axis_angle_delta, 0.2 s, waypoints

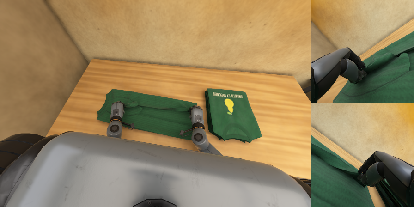R 434 -185 35, 64 1 -77, 77 -1 64, 0, tips 16 36 123, 24 51 125, 6 53 125, -13 54 122. L 385 277 40, 52 18 -83, -79 -27 -55, 1, tips 15 -37 123, 24 -54 125, 6 -55 125, -13 -53 121. Base. Head 9 62. Camera 113 10 671, 46 7 -88, 16 -99 0

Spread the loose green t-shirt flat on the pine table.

right position: -0.2 0.1 0.2; rotation: 0.69 -0.60 0.39 0.1; gripper: 2.3; thumb: 0.1 -1.0 0.0; index: 0.2 1.8 -0.1; middle: 0.0 1.4 0.0; ring: -0.1 1.4 0.0
left position: 0.0 0.0 0.1; gripper: 2.6; thumb: 0.2 1.2 0.1; index: 0.2 -1.6 0.0; middle: 0.0 -1.4 -0.1; ring: -0.1 -1.2 0.0
base: 0.0 0.0 0.0
